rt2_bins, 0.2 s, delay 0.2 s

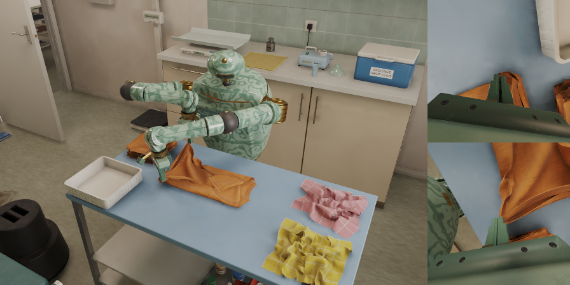R 356 -83 98, 0 1 -100, 99 -11 0, 0. L 617 -63 62, -7 -2 -100, -59 -81 6, 3. Base. Camera 1610 735 1001, -75 -41 -52, -48 88 -2

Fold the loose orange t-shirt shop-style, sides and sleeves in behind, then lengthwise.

0 126 138 135 128 128 132 255 131 135 140 124 105 119 246 128 128 128
